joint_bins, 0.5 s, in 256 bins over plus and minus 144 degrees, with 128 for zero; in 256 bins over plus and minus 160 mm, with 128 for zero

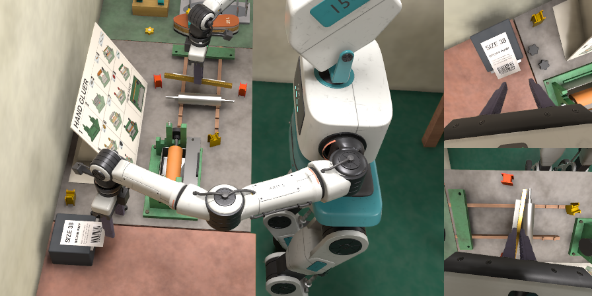R joints 109 65 -118 113 -87 77 -125, 410 -319 98, 1 0 -100, 16 99 0, 9. L joints 90 24 -91 50 -89 89 10, 619 240 115, 0 0 -100, -26 -96 0, 61. Torso joints 357. Base. Camera 407 1136 1616, -4 -61 -79, -100 -1 5

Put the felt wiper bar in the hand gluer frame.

130 109 133 121 137 130 163 0 128 128 128 128 128 128 128 122 128 128 128 128
